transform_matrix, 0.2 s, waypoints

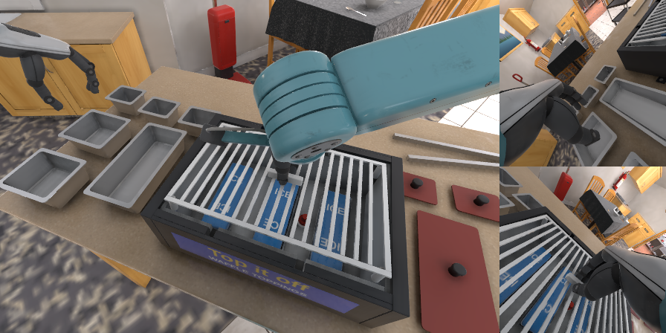R 434 -60 136, -5 2 -100, 94 -35 -5, 5, tips 15 36 124, 21 56 126, 5 57 126. L 596 350 185, 0 0 -100, -82 58 0, 57, tips 15 -11 124, 21 -83 126, 4 -83 126. Base. Head 0 50. Camera 183 0 456, 64 0 -77, 0 -100 0
right matrix: 0.349 0.936 -0.049 0.434 0.937 -0.348 0.023 -0.060 0.005 -0.054 -0.999 0.136; gripper: 0.005; thumb: 0.015 0.036 0.124; index: 0.021 0.056 0.126; middle: 0.005 0.057 0.126
left matrix: -0.576 -0.818 -0.001 0.596 -0.818 0.576 -0.003 0.350 0.003 -0.002 -1.000 0.185; gripper: 0.057; thumb: 0.015 -0.011 0.124; index: 0.021 -0.083 0.126; middle: 0.004 -0.083 0.126
base: 0.000 0.000 0.000
head: 0.002 0.874

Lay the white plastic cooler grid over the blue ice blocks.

right matrix: 0.349 0.936 -0.049 0.433 0.937 -0.348 0.023 -0.059 0.005 -0.054 -0.999 0.129; gripper: 0.000; thumb: 0.016 0.050 0.119; index: 0.020 0.046 0.122; middle: 0.004 0.051 0.123
left matrix: -0.576 -0.818 -0.001 0.596 -0.818 0.576 -0.003 0.350 0.003 -0.001 -1.000 0.184; gripper: 0.058; index: 0.021 -0.082 0.126
head: 0.004 0.873
